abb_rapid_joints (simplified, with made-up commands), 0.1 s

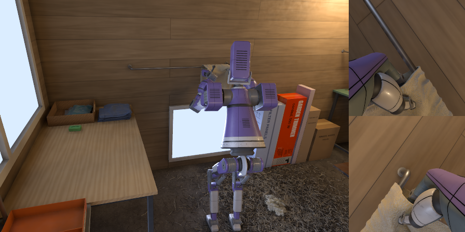R joints 85 16 -13 91 31 -53 91, 732 -114 352, 55 83 -4, 83 -56 -4, 0, tips 15 37 126, 21 52 126, 3 52 126, -12 47 121. L joints 84 12 -29 106 -10 -73 124, 693 81 351, 83 -55 -4, -55 -83 4, 0, tips 15 -36 125, 22 -51 126, 8 -48 126, -12 -47 121. Torso joints 370. Base. Camera -1448 570 837, 91 -8 -40, -7 -100 2
T_ROB_R: MoveAbsJ [84.9,16.5,-13.3,90.7,31.3,-52.7,91.1], v10, fine, tool0;
T_ROB_R: g_MoveTo 0.0;
T_ROB_R: Set_thumb [14.9,37.4,125.6];
T_ROB_R: Set_index [21.0,52.3,126.2];
T_ROB_R: Set_middle [3.3,51.6,126.2];
T_ROB_R: Set_ring [-12.3,47.0,121.4];
T_ROB_L: MoveAbsJ [83.8,12.4,-28.7,105.8,-9.6,-72.7,124.3], v10, fine, tool0;
T_ROB_L: g_MoveTo 0.0;
T_ROB_L: Set_thumb [15.1,-36.0,125.2];
T_ROB_L: Set_index [21.6,-51.2,125.9];
T_ROB_L: Set_middle [8.0,-48.2,126.1];
T_ROB_L: Set_ring [-12.5,-47.3,121.2];
Set_torso [369.8];
Set_base [0.0,0.0,0.0];

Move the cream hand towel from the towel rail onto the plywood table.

T_ROB_R: MoveAbsJ [85.0,17.6,-12.5,95.6,31.3,-58.2,93.3], v200, fine, tool0;
T_ROB_R: Set_thumb [20.0,75.3,106.7];
T_ROB_R: Set_index [19.0,29.1,115.2];
T_ROB_R: Set_middle [4.8,39.9,119.9];
T_ROB_R: Set_ring [-12.3,46.9,121.4];
T_ROB_L: MoveAbsJ [85.1,11.9,-28.4,109.8,-8.3,-79.0,123.0], v200, fine, tool0;
T_ROB_L: Set_thumb [19.5,-72.7,107.4];
T_ROB_L: Set_index [18.5,-28.2,114.9];
T_ROB_L: Set_middle [5.0,-37.6,119.7];
T_ROB_L: Set_ring [-12.5,-47.2,121.2];
Set_base [0.1,0.2,0.0];
